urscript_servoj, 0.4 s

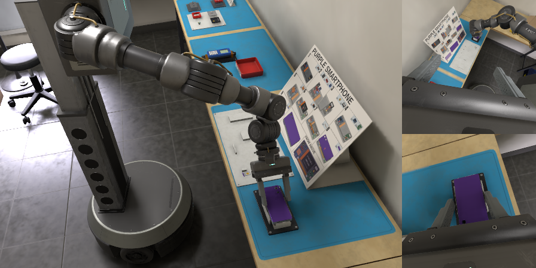R joints 82 25 -129 58 -71 -23 32, 610 -507 48, 13 -67 -73, -98 -19 0, 63. L joints 127 37 -60 127 -72 21 -40, 395 69 602, 38 -65 -66, -89 -46 -6, 110. Torso joints 816. Base. Camera 459 -1164 958, -6 72 -69, 100 1 -7
servoj([1.4356, 0.4394, -2.2562, 1.0207, -1.2397, -0.4036, 0.5564]) # right
rq_move(110) # right
servoj([2.2089, 0.6400, -1.0402, 2.2106, -1.2570, 0.3645, -0.6959]) # left
rq_move(0) # left
set_torso([0.816])
set_base([0.000, 0.000, 0.0000])

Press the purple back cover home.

servoj([1.4402, 0.4435, -2.2527, 1.0315, -1.2497, -0.4109, 0.5728]) # right
rq_move(200) # right
